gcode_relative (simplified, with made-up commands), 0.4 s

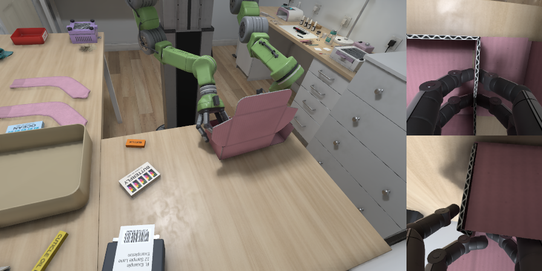R 538 -86 56, 78 -7 -63, -4 99 -15, 24, tips 18 -27 147, 18 13 142, -18 24 146, -18 9 127. L 523 120 27, -5 0 -100, -4 100 0, 0, tips 18 7 146, 18 -5 146, -18 -6 141, -18 8 141. Base. Camera 972 -339 566, -63 30 -71, 35 93 8

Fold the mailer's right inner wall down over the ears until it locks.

T1 G91 G1 X-0.3 Y-0.4 Z0.1 A-2.0 B0.0 C0.1 S10.2
T1 M100 (ring) 0.0 0.9 1.8
